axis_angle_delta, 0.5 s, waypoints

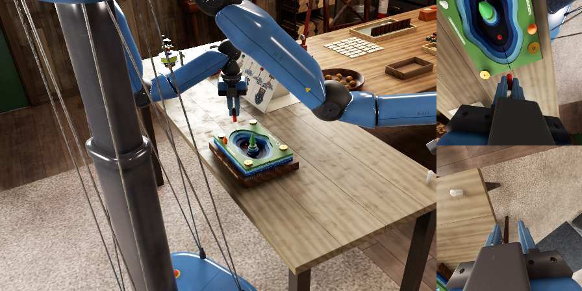R 350 -717 123, 0 0 -100, -45 -89 0, 38. L 368 -5 127, 1 0 -100, -55 84 0, 13. Base. Camera -643 -820 830, 63 56 -54, 63 -78 -8

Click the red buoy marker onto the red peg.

right position: 0.0 0.0 0.0
left position: -4.8 -8.0 0.7; rotation: 0.12 0.65 0.75 0.7; gripper: 0.0
base: 0.0 0.0 0.0
